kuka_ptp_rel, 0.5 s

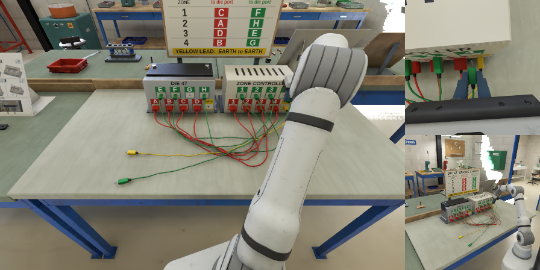R joints 45 31 76 12 55 -33, 562 -447 119, 33 -9 -94, -30 -96 -1, 15. Torso joints 353. Base. Camera 3 125 550, 70 -22 -68, -30 -95 0

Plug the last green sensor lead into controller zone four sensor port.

PTP_REL {A1 -0.14, A2 0.40, A3 -0.64, A4 -0.09, A5 0.22, A6 0.23}
GRIP(0.0)
